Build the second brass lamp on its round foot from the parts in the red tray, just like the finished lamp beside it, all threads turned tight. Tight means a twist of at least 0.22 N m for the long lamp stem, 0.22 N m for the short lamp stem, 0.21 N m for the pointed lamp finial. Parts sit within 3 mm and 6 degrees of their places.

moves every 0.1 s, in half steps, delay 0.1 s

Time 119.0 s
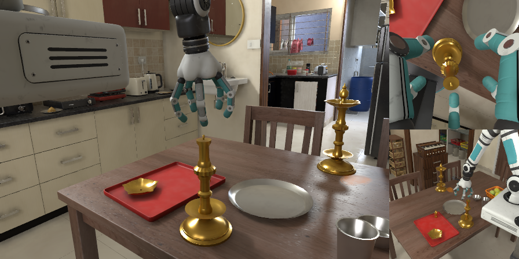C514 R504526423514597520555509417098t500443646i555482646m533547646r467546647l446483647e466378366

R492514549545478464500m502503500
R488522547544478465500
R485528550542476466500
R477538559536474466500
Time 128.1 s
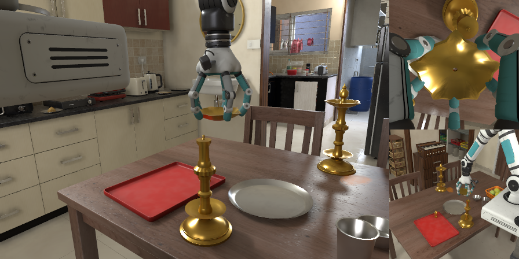C514 R512525418500600500471500596096t500446647i553483646m534547647r467546647l448483647e473382369

R487500485
R483502478
R478504471
R473506465
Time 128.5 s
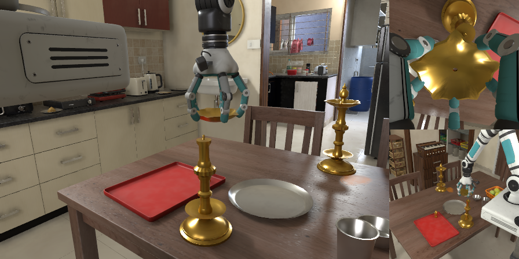C514 R510525416500600500471500596096t500446647i553483646m534547647r467546647l448483647e472381368

R471510464
R477512470
R484514479
R490512488
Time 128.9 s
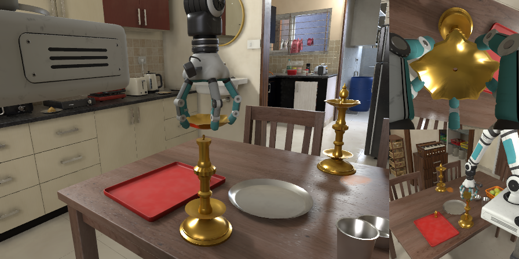C514 R504528408500600500471500596096t500446647i553483646m534547647r467546647l448483647e470379366

R495508494
R499506496
R500506497
R500504497
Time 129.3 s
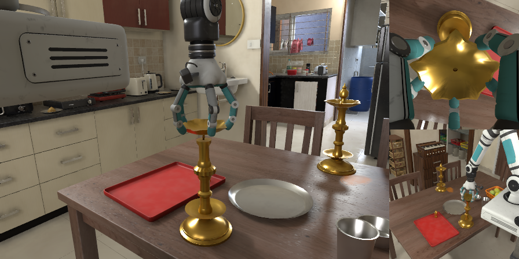C514 R503531407500600500471500596096t500446647i553483646m534547647r467546647l448483647e471380367

R500502497
R500502497
R500504497
R500504497
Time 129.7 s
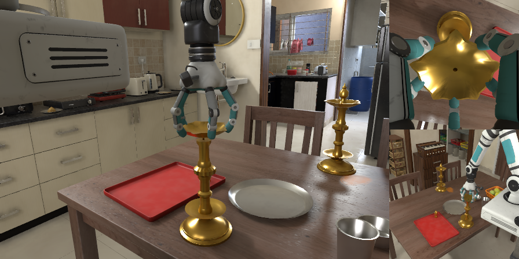C514 R503532407500600500471500596096t500446647i553483646m534547647r467546647l448483647e472381368

R500504497
R500504497
R499504498
R500504500
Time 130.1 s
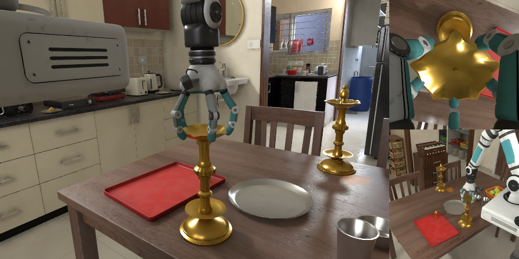C514 R503534407500600500471500596096t500446647i553483646m534547647r467546647l448483647e473381369

R502504499
R500502497
hold
hold
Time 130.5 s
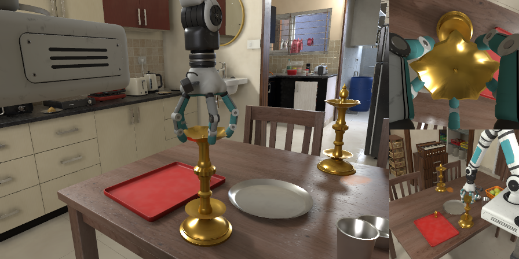C514 R503535407500600500471500596096t500446647i553483646m534547647r467546647l448483647e473382370

Rt500501500i499500500m500499500r501499500l501500500
Rt500499500i501500500m500499500r501500500l499500500
R500498497500502500500m500501500r500501500
Rt500499500m501501500r499501500
Rt500499500i501499500l499499500
Rt500498500i502499500m501502500r499501500l498499500
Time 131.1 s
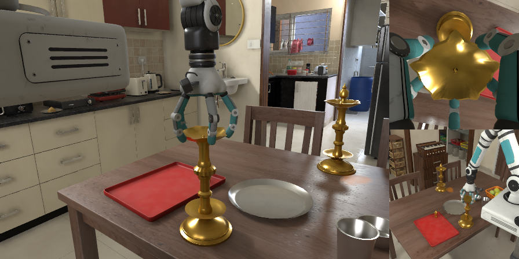C514 R503535407500600500472500596098t500445647i554483646m534548647r466547647l447483647e473382370

Rt500495500i505498500m503504500r496504500l495498500
Rt500491500i508497500m505506500r494508500l492498500
Ri506498500m504505500r496506500l493498500
Rm502502500r498502500
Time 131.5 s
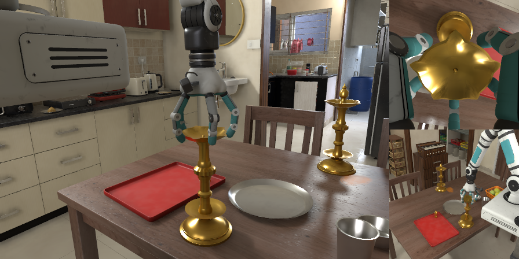C514 R503535407500600500472500596108t500440647i558482647m537551647r463550647l443481647e473382370

R500492497m499500500r501499500
R500484497m499499500
R500474497
R499470498
